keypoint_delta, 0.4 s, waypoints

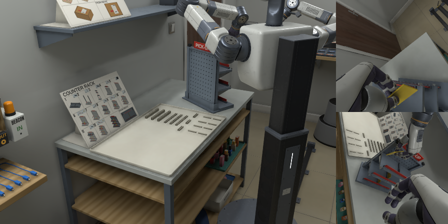R 604 380 1938, -6 98 19, -97 -1 -22, 13, tips 15 32 124, 23 61 125, 6 61 125, -10 40 66, -22 39 59. L 359 425 1859, -32 94 -5, -25 -13 -96, 0, tips 14 -40 124, 23 -52 126, 6 -54 125, -10 -43 56, -21 -39 53. Base. Camera 791, -1 40 92, 100 2 0

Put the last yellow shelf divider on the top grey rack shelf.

R500500500504500501495500499t500500500i500500500m500500500r500500499l500500500 L459503558509503492491498493t503482492i498510496m500507497r500501500l501500500 B500500500
